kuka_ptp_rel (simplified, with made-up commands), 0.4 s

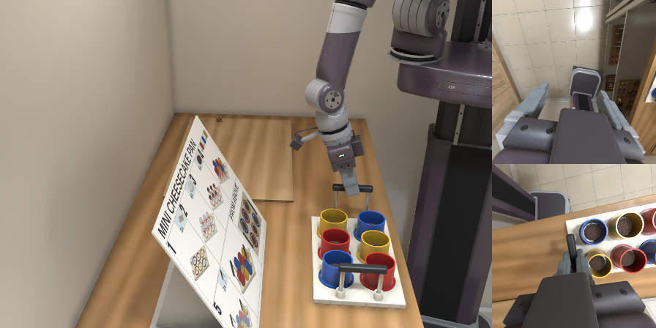R joints 27 20 66 74 25 36 -153, 347 -270 961, -8 32 -94, 97 24 -1, 13. L joints 4 28 13 106 0 33 -3, 442 212 1093, 0 0 -100, 0 -100 0, 94. Torso joints 866. Base. Camera 1437 -150 1594, -84 -28 -47, -32 95 0

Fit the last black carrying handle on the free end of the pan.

R: PTP_REL {A1 0.35, A2 0.79, A3 0.23, A4 -0.55, A5 0.10, A6 -0.36, A7 -0.53}
R: GRIP(8.4)
